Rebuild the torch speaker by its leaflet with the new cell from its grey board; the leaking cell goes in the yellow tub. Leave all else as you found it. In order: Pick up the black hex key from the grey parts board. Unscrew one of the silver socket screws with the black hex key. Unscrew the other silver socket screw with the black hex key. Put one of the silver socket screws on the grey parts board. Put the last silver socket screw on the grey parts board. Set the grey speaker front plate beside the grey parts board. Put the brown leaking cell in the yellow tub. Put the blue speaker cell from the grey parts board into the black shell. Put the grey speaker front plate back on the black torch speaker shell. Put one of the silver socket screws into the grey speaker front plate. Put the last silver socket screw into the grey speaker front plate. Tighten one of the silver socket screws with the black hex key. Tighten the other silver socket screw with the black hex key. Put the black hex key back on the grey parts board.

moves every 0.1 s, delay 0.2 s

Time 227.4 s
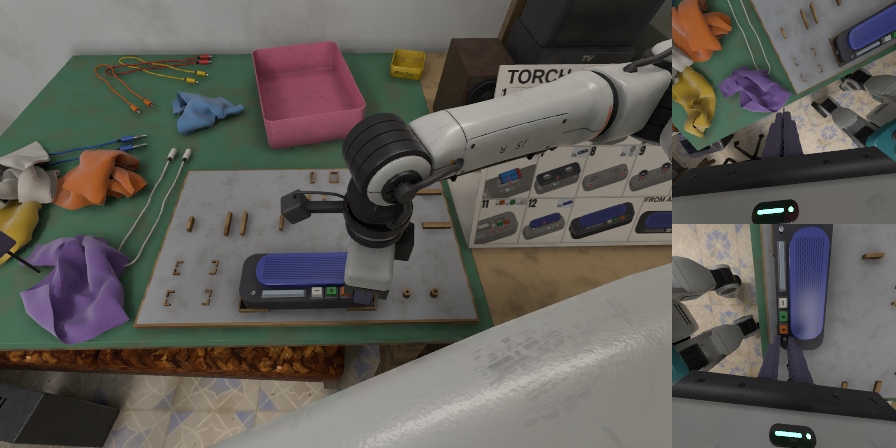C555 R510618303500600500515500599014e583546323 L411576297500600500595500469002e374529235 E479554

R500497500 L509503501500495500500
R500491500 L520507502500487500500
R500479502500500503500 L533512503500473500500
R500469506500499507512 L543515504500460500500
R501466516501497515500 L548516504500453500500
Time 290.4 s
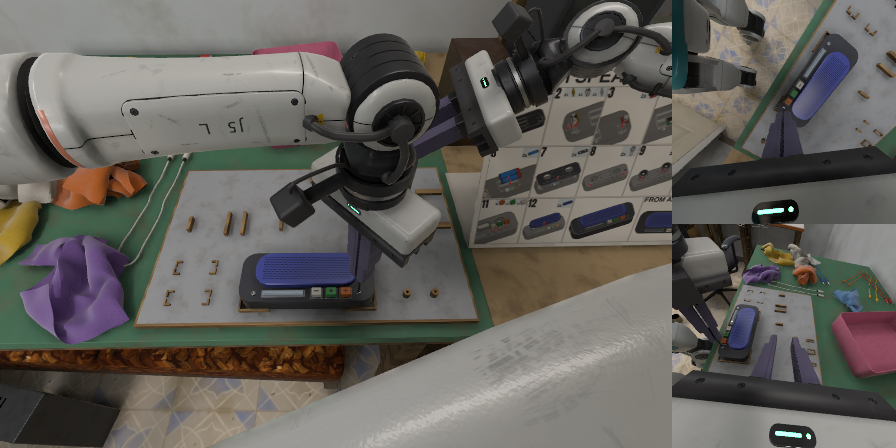C555 R516585343422563504502496600026e625539291 L509602304500600500430500571002e436531284 E479554

L500501500500470500500
L500500500500454500500
L499500500500447500500
L499500500500446500500
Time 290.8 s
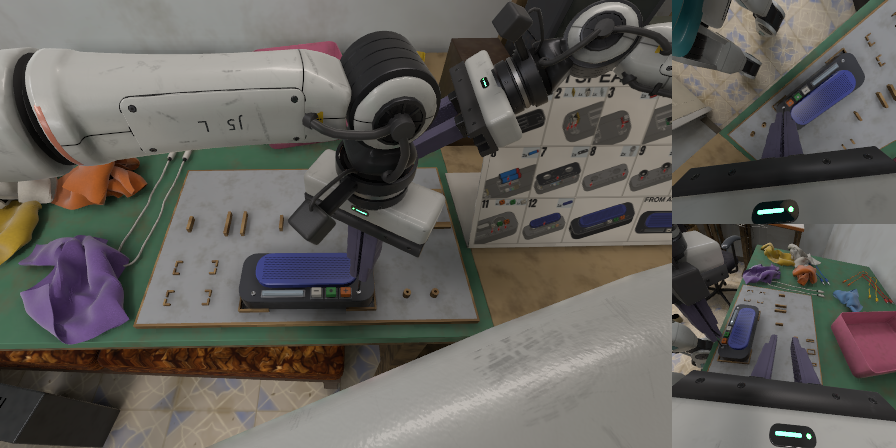C555 R516585343422563504502496600026e625539291 L509602304500600500409500542002e436530284 E479554

L499500501500446500500
L499500500500446500500
L499500500500446500500e499492499
L499500499500445499500
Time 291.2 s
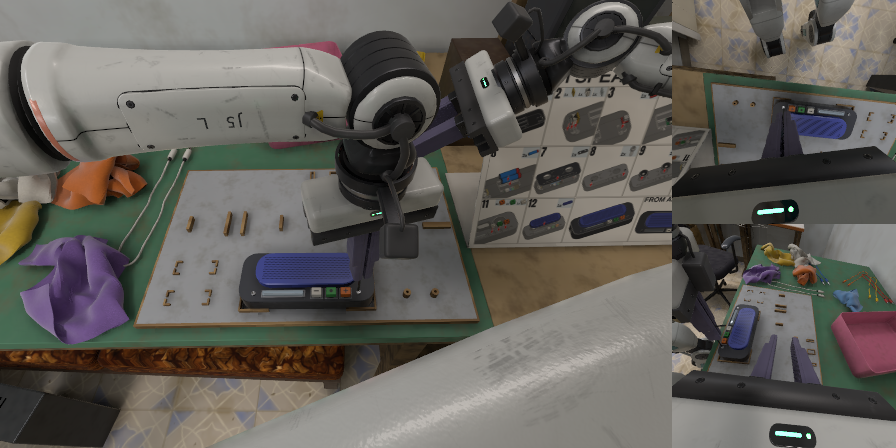C555 R516585343422563504502496600026e625539291 L508602304500600500407500463002e436529284 E479554

L500500499500445499500
L500500500500446500500
L500500499500446500500
L500500499500445500500
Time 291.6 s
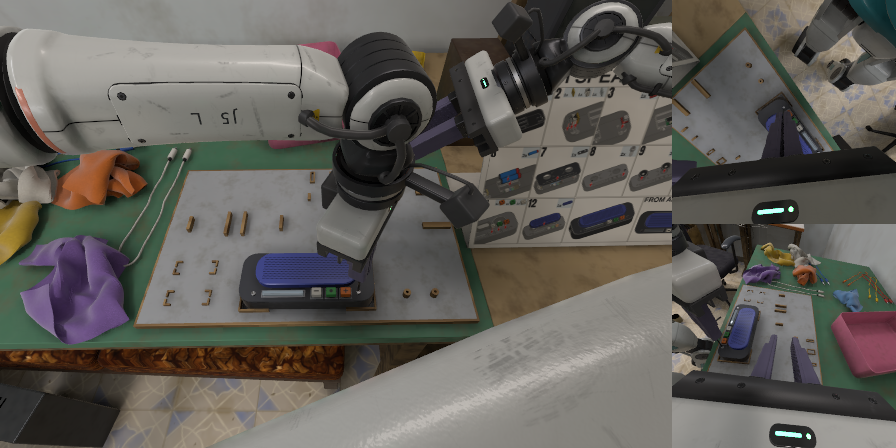C555 R516585343422563504502496600026e625539291 L508602304500600500464500407002e436526284 E479554

L500500499500445500500
L500500499500446500500
L501500499500446500500
L501500499500445500500
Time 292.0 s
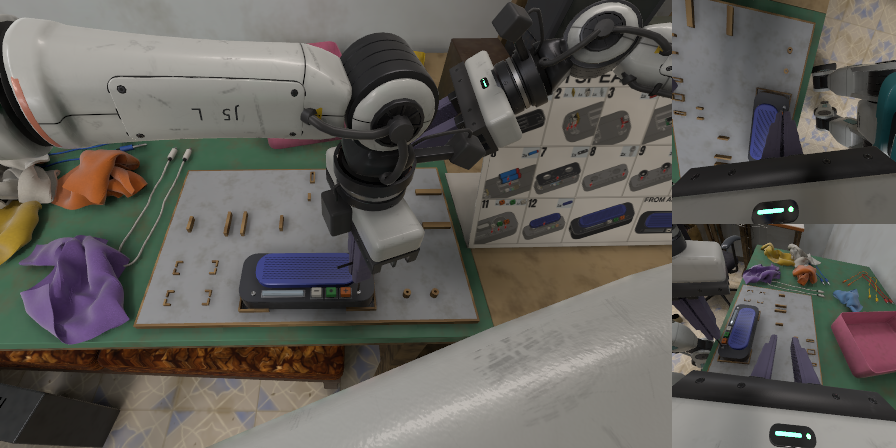C555 R516585343422563504502497600026e625539291 L508602303500600500544500410002e436524284 E479554

L501500500500445500500
L501500500500446500500
L501500500500446500500
L501500500500445500500
